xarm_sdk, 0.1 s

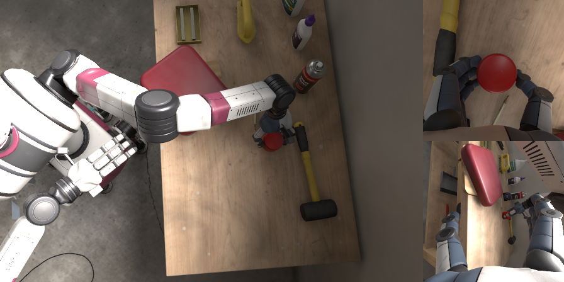R 395 162 176, 6 91 -41, 31 37 88, 126, tips 0 -75 145, 23 74 147, 0 74 147, -23 74 147. L 705 501 32, 35 -20 -91, -50 -87 0, 64, tips 0 45 145, 23 -30 147, 0 -36 147, -23 -28 147. Camera 654 243 1009, -10 12 -99, 76 65 0
right.set_servo_cartesian([395.4, 161.7, 176.3, 114.9, -14.9, 169.4])
right.set_gripper_position(850)
right.move_thumb(0.0, -75.4, 144.8)
right.move_index(23.0, 73.7, 146.7)
right.move_middle(0.0, 73.7, 146.7)
right.move_ring(-23.0, 73.7, 146.7)
left.set_servo_cartesian([704.9, 500.9, 32.2, 179.8, -23.9, -30.0])
left.set_gripper_position(429)
left.move_thumb(0.0, 45.1, 145.1)
left.move_index(23.0, -29.7, 146.8)
left.move_middle(0.0, -36.3, 146.8)
left.move_ring(-23.0, -27.8, 146.7)

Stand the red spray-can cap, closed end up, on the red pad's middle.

right.set_servo_cartesian([395.4, 161.9, 176.2, 114.9, -14.9, 169.3])
right.move_thumb(0.0, -75.2, 145.5)
right.move_index(23.0, 73.6, 146.8)
right.move_middle(0.0, 73.6, 146.8)
right.move_ring(-23.0, 73.6, 146.8)
left.set_servo_cartesian([704.9, 501.0, 32.5, 179.8, -23.9, -30.0])
left.set_gripper_position(303)
left.move_thumb(0.0, 30.4, 143.5)
left.move_index(23.0, -23.2, 145.3)
left.move_middle(0.0, -29.6, 145.8)
left.move_ring(-23.0, -22.8, 145.2)
